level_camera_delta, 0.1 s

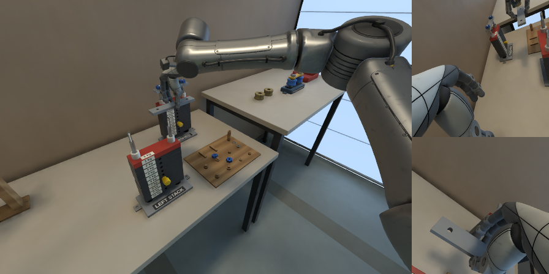R -113 268 565, 0 100 0, -66 0 75, 26, tips 15 30 134, 26 72 136, 7 72 135, -11 46 60. L -500 200 305, 1 100 -1, -24 -1 -97, 62, tips 12 -12 134, 26 -90 135, 7 -90 135, -11 -43 71. Base. Head -11 36. Camera 571, 0 59 81, 100 0 0

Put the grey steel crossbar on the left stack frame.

R480478453500500500486t503528490i497484495m500487495r500500500 L500500500500500500499t499500500i500500500m500499500r500500500 B500500500
